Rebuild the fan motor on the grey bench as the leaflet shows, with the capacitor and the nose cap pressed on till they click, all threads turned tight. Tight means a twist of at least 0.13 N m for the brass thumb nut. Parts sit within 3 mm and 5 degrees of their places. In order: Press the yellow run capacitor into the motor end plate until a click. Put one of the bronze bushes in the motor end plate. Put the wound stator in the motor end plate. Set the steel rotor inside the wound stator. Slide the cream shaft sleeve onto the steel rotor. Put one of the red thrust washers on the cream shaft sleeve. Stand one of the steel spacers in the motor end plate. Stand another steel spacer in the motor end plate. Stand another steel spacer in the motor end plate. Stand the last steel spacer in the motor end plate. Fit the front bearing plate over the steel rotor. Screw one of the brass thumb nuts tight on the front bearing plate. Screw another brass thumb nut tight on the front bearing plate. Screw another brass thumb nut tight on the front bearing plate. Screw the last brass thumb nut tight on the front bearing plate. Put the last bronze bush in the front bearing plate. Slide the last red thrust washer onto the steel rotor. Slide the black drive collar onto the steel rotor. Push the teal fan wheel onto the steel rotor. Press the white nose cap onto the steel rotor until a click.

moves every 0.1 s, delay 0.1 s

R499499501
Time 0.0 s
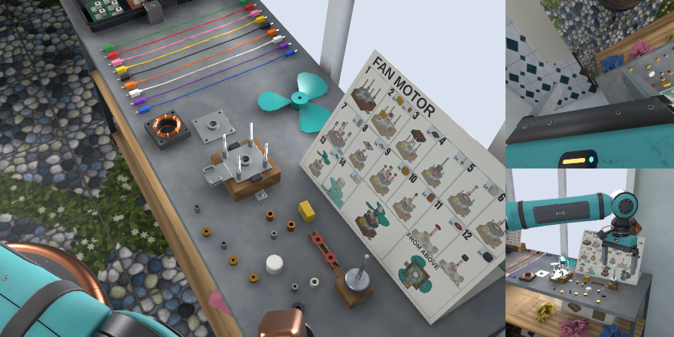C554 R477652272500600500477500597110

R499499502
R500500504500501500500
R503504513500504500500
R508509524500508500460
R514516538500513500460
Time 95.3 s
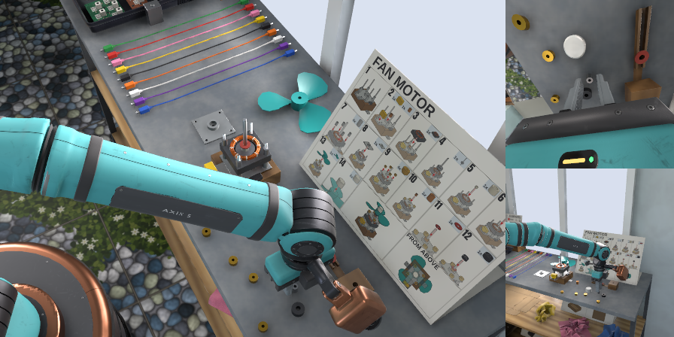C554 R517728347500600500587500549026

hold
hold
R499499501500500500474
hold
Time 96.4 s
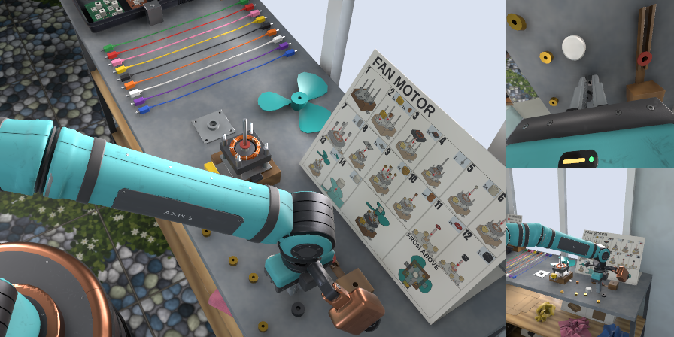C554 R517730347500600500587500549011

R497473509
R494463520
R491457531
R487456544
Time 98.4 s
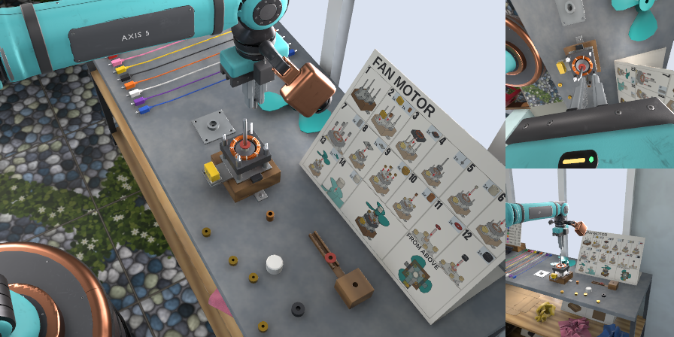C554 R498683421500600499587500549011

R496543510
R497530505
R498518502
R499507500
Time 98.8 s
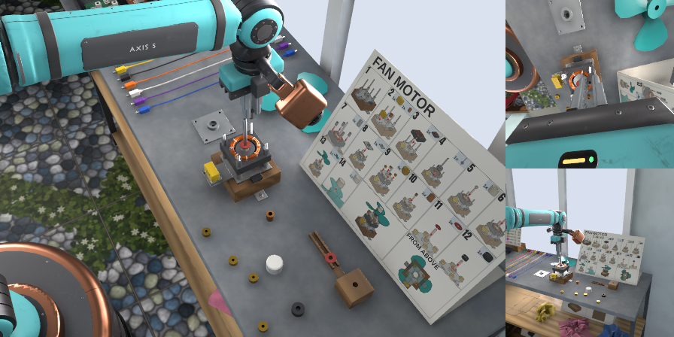C554 R497697424500600500587500549011

hold
hold
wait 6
R500501499
R500503499
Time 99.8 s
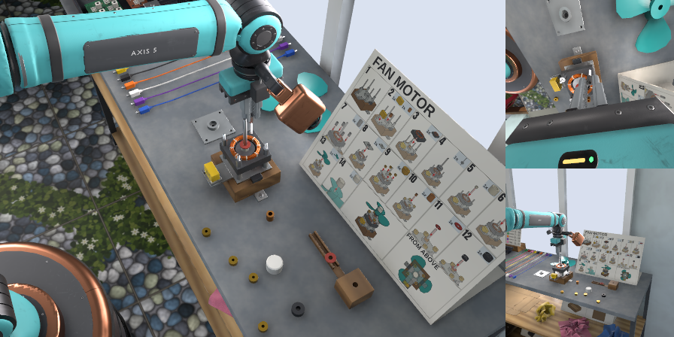C554 R496698425500600500587500549011

R500505499
R499505499
hold
hold
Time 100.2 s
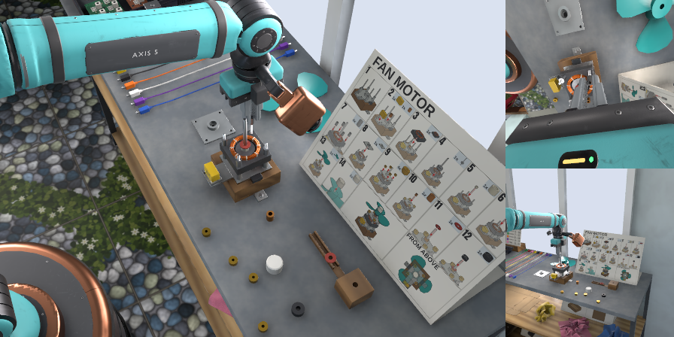C554 R497700424500600500587500549011

hold
hold
R499503499
R499508499
R500515499
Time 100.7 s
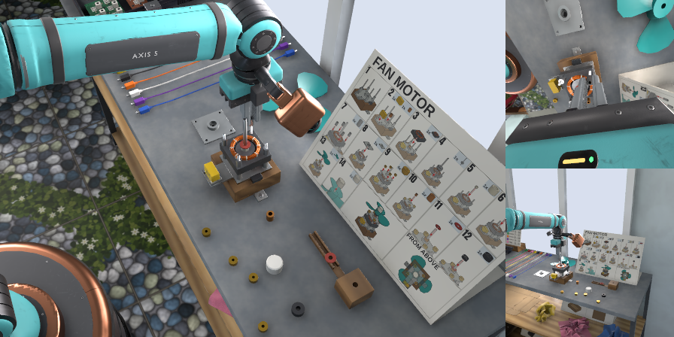C554 R497701424500600500587500549011

R500518500
R500517500
R499511499
R499505499
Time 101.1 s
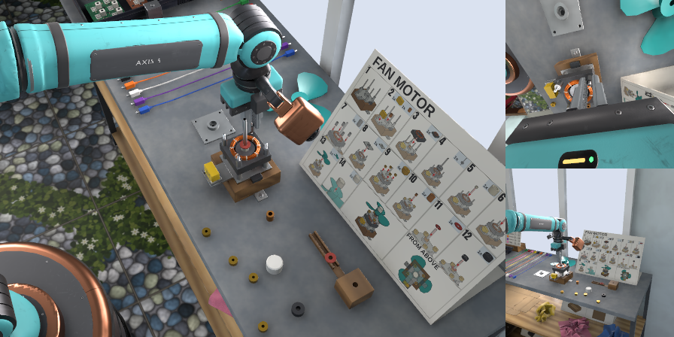C554 R497706425500600500587500549011

hold
hold
hold
R499499499500500500510
R499499499500500500508
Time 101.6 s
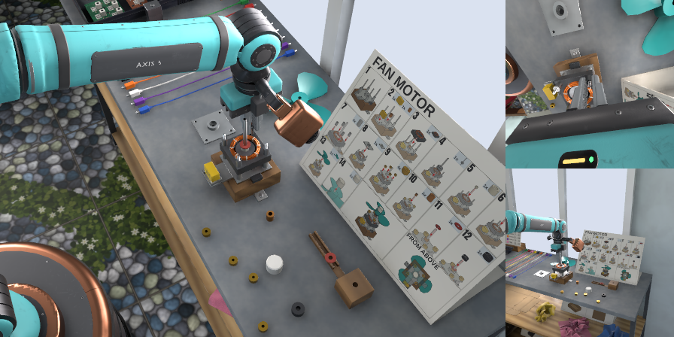C554 R497707424500600500587500549011

hold
hold
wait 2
R499497500
R499493500
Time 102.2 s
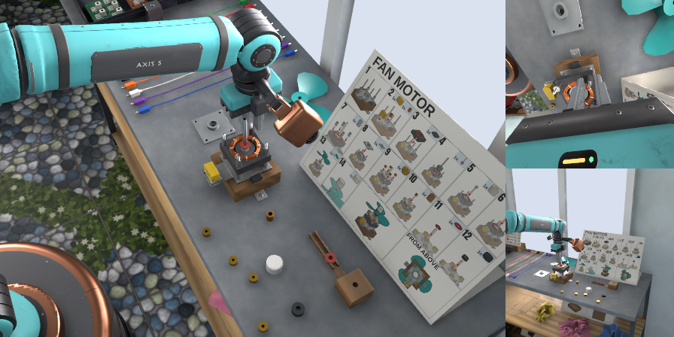C554 R497707424500600500587500549019

R498483501500498499500
R497472502500496499500
R492464507500489500500
R487464512500482500523
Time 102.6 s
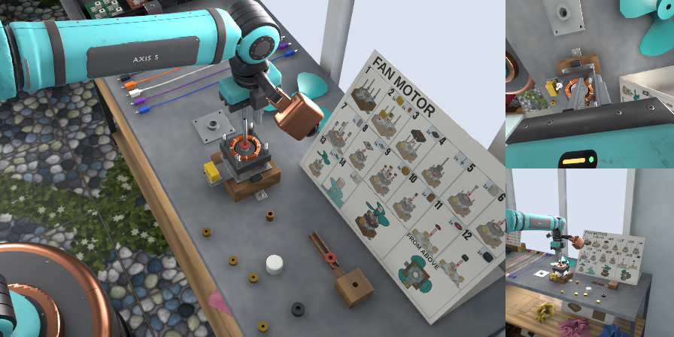C554 R496702425500600500586500551019

R479474520500470500500
R473487526500461500500
R468503530500456500500
R468517531500455500500
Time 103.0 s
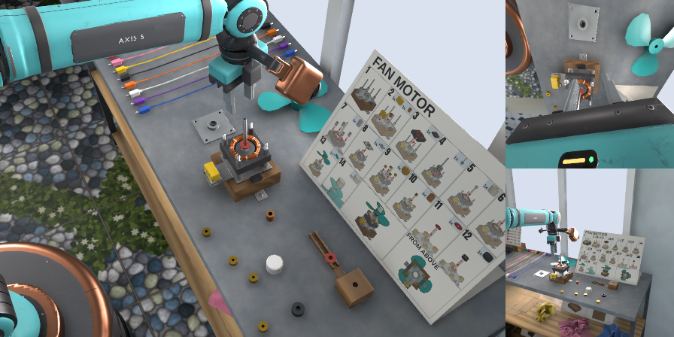C554 R490694432500600499564500577042

R471533528501459500500
R475545525501464501500
R478556521501469501500
R480559519501472500500
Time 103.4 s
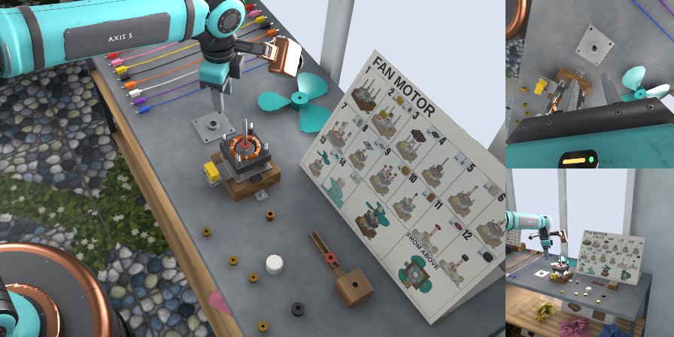C554 R481705441500600499524500597042

R483554515501476500500
R485544512501481500500
R490530508500487500500
R494517504
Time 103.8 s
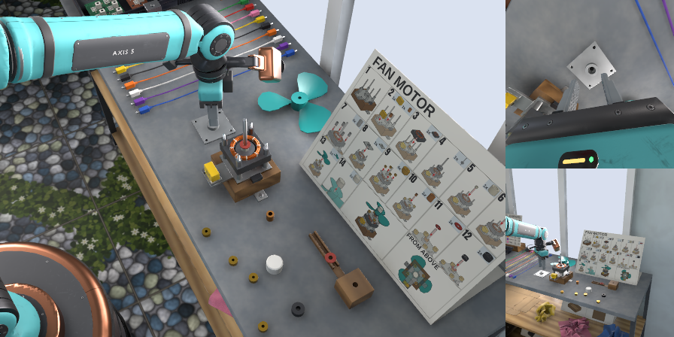C554 R475723446500600500497500600042

R497507502
R499501500501499500500
hold
hold
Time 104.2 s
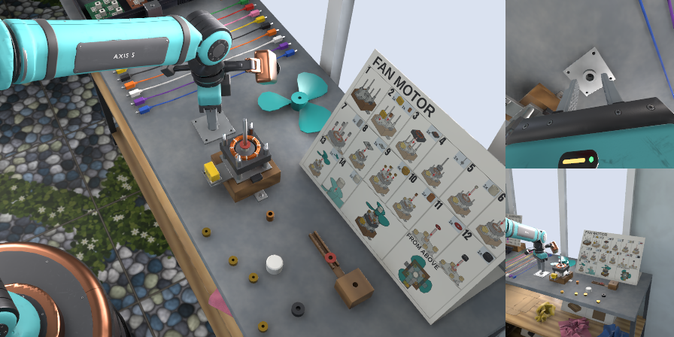C554 R474726447500600500492500600042

R499499499
hold
R499500499
R499501499
R500505499
R500511499
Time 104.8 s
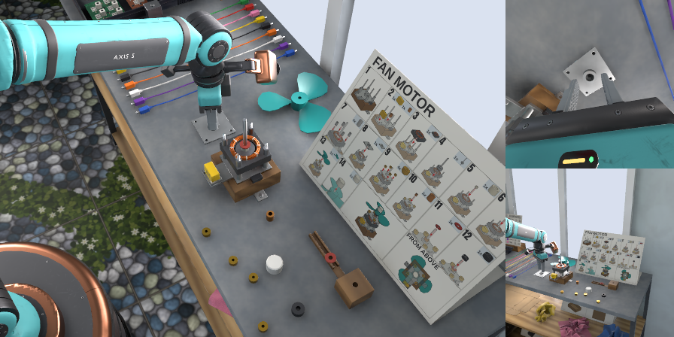C554 R474726447500600500492500600042

R500514499
R500512499
R499507499
hold
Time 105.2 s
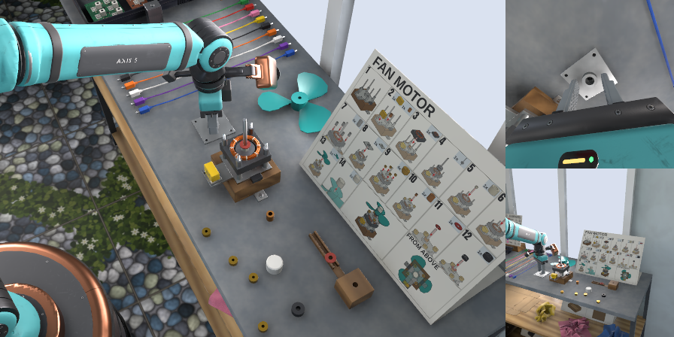C554 R475730447500600500492500600042

hold
hold
R500498499500500500460
R500498499500500500460
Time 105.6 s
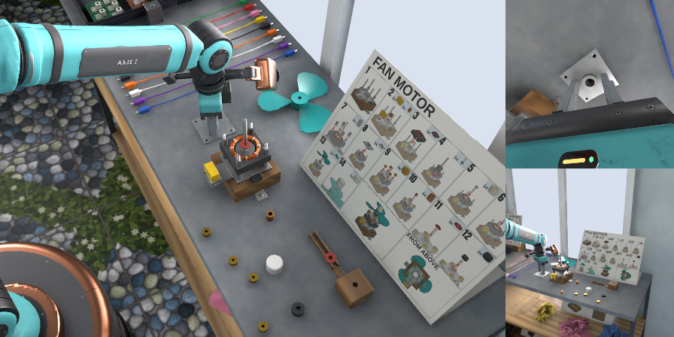C554 R474731447500600500492500600041

R500499499500500500468
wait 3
R499496499
R500492498
R501480495
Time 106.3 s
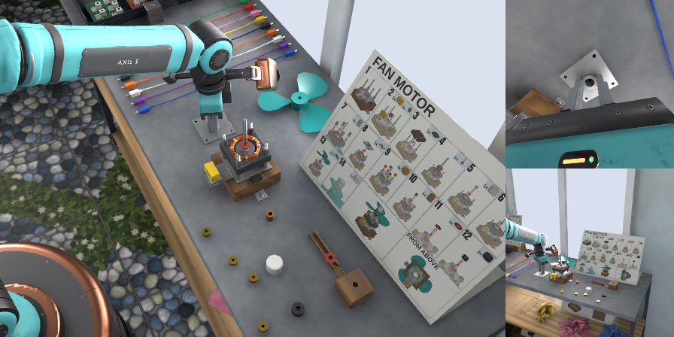C554 R475731447500600500492500600025

R504466492
R507450486
R510439481
R512432477500499500500
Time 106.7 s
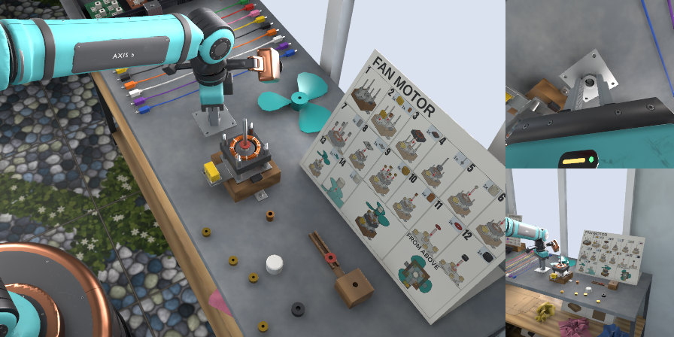C554 R476720445500600500492500600025

R513429475
R513429475
R514430474499499500500
R514435472
